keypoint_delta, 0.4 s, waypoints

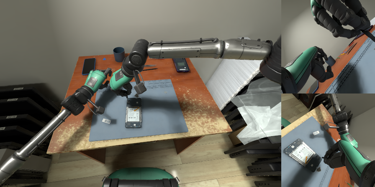R -65 408 309, 19 96 20, -97 21 -10, 0, tips 16 37 125, 21 49 123, 4 52 123, -9 33 67, -19 34 62. L -160 433 426, 24 63 74, -37 76 -53, 11, tips 17 -29 106, 18 -65 108, 7 -44 74, -10 -40 66, -21 -39 60. Base. Head 0 44. Camera 1257, 0 80 60, 100 0 0

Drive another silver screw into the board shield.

R530501492437499531455499502t499504499i500499499m500498499r500499501l501500500 L500500500498503498502497502t500501500i500500500m500500500r500500500l500500500 B500500500 E500500
